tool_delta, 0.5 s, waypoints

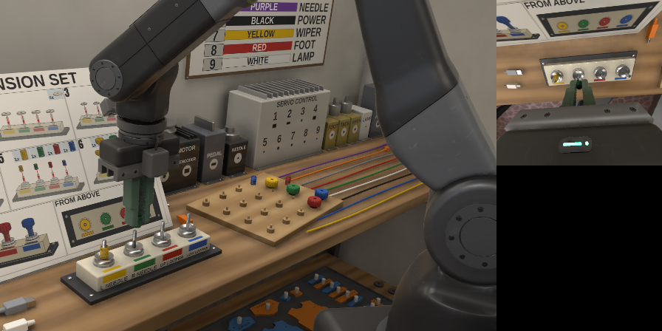R -121 395 812, 1 100 0, 68 -1 73, 11. Base. Camera 492, 4 34 94, 99 -11 0

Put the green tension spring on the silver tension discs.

R500499503500500500495 B500500500
